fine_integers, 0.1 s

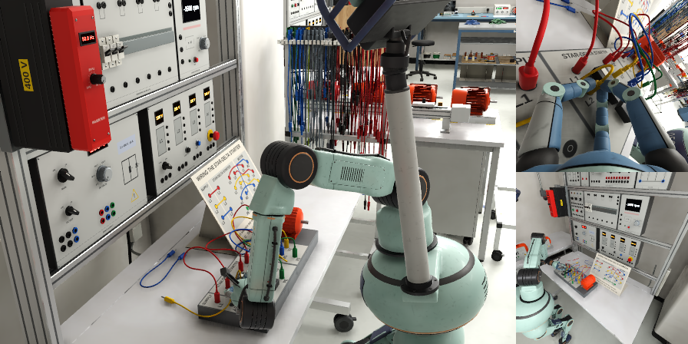R 344 188 72, 46 -84 -30, -83 -52 18, 4, tips 0 -19 144, 6 1 147, -3 2 146. Base. Camera -141 1335 881, 33 -87 -36, -94 -34 -3
34352,18793,7236,18930,-8884,12416,357,0,-1919,14438,615,111,14716,-328,214,14632,0,0,0

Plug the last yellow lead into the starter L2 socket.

34369,18912,6590,19036,-8854,12304,3767,0,725,12844,-3182,-1783,10979,3149,-1784,10953,0,-7,1
